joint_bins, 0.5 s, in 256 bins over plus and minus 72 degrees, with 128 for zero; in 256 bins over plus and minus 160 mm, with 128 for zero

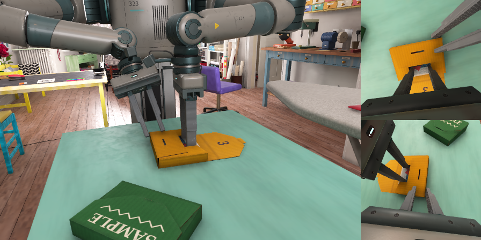R joints 83 31 -106 128 -138 71 109, 547 -45 38, 45 24 -86, 4 -97 -25, 33. L joints 82 19 -93 93 81 -85 164, 609 37 31, 0 0 -100, -100 0 0, 48. Torso joints 676. Base. Camera 1181 -84 280, -93 17 -33, 19 98 -4

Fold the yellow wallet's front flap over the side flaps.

128 128 128 128 127 128 128 65 129 128 129 129 129 127 128 96 128 128 128 128
